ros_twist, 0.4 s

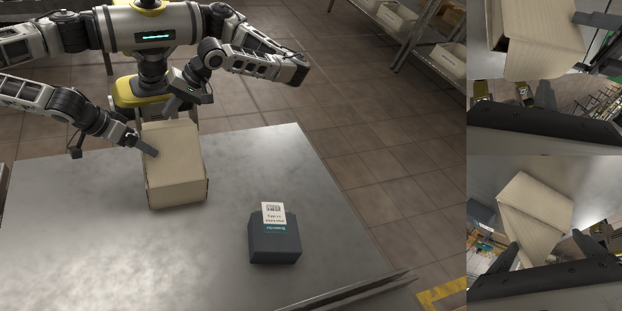R 377 -117 144, 7 64 -76, -81 -40 -42, 108. L 307 -25 187, -6 -56 -83, -9 -82 56, 0. Base. Camera 940 -164 745, -57 34 -75, 39 91 12

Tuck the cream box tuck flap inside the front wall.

right_twist: {linear: {x: 0.000, y: 0.000, z: 0.000}, angular: {x: 0.00, y: 0.00, z: 0.00}}
right_gripper: {position: 0.107}
left_twist: {linear: {x: 0.049, y: -0.019, z: -0.071}, angular: {x: 0.07, y: -0.31, z: 0.20}}
left_gripper: {position: 0.000}
cmd_vel: {linear: {x: 0.000, y: 0.000}, angular: {z: 0.000}}
